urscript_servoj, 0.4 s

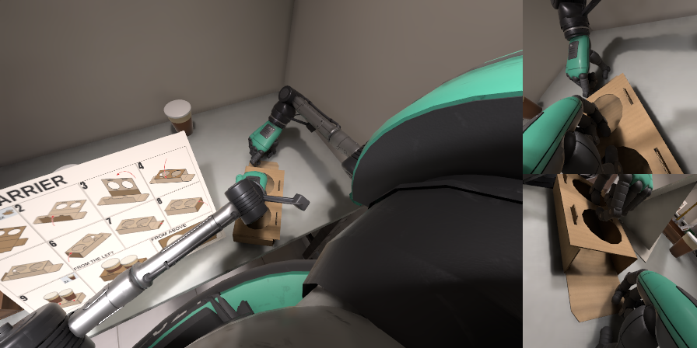R joints 25 32 -9 60 74 -95 -109, 430 -325 -3, 0 9 -100, -14 99 9, 20, tips 17 22 106, 17 71 107, 7 44 74, -10 40 66, -21 39 59. L joints 40 1 -86 93 9 -71 52, 300 -211 49, -1 0 -100, -77 64 0, 6, tips 17 -31 106, 18 -60 107, 6 -43 69, -10 -41 62, -22 -40 56. Torso joints 329. Base. Head -36 54. Camera 78 -43 593, 44 -35 -83, -59 -81 3
servoj([0.4367, 0.5667, -0.1520, 1.0395, 1.2841, -1.6587, -1.8961]) # right
rq_move(201) # right
set_thumb([0.017, 0.022, 0.106]) # right
set_index([0.017, 0.071, 0.107]) # right
set_middle([0.007, 0.044, 0.074]) # right
set_ring([-0.010, 0.040, 0.066]) # right
set_little([-0.021, 0.039, 0.059]) # right
servoj([0.6966, 0.0126, -1.4926, 1.6311, 0.1601, -1.2324, 0.9088]) # left
rq_move(240) # left
set_thumb([0.017, -0.031, 0.106]) # left
set_index([0.018, -0.060, 0.107]) # left
set_middle([0.006, -0.043, 0.069]) # left
set_ring([-0.010, -0.041, 0.062]) # left
set_little([-0.022, -0.040, 0.056]) # left
set_torso([0.329])
set_base([0.000, 0.000, 0.0000])
set_head([-0.6276, 0.9429])

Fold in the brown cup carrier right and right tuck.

servoj([0.3624, 0.5683, -0.1354, 1.1435, 1.2966, -1.6523, -1.8479]) # right
rq_move(198) # right
set_thumb([0.016, 0.021, 0.108]) # right
set_index([0.017, 0.072, 0.107]) # right
set_little([-0.021, 0.039, 0.060]) # right
servoj([0.6946, 0.0119, -1.4940, 1.6231, 0.1604, -1.2255, 0.9077]) # left
rq_move(248) # left
set_thumb([0.018, -0.033, 0.105]) # left
set_index([0.019, -0.057, 0.106]) # left
set_little([-0.020, -0.040, 0.055]) # left
set_base([0.000, 0.000, 0.0002])
